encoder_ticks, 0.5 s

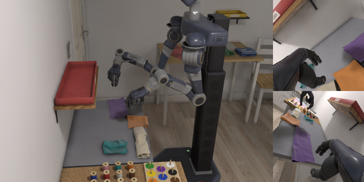R joints 24 26 -2 79 58 -102 -80, 491 -197 98, 10 30 -95, 30 90 31, 48, tips 15 15 124, 24 78 125, 7 78 125, -10 40 66, -21 39 59. L joints 55 -16 -44 133 1 -76 -17, 396 209 142, 17 0 -99, -99 0 -17, 40, tips 15 -20 125, 24 -75 126, 6 -75 126, -10 -40 66, -22 -39 60. Torso joints 580. Base. Camera 515 1616 942, -8 -89 -44, -100 9 0
2322,2348,2027,2944,2705,892,1140,48,15,15,124,24,78,125,7,78,125,-10,40,66,-21,39,59,2676,1868,1547,3564,2062,1183,1857,40,15,-20,125,24,-75,126,6,-75,126,-10,-40,66,-22,-39,60,580,0,0,2048

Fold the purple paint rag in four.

2320,2365,2027,2823,2761,873,1018,39,15,21,124,23,74,125,7,75,125,-10,40,66,-21,39,59,2676,1869,1546,3564,2062,1182,1858,40,15,-19,125,24,-75,126,6,-75,126,-10,-40,66,-21,-39,59,580,0,0,2048
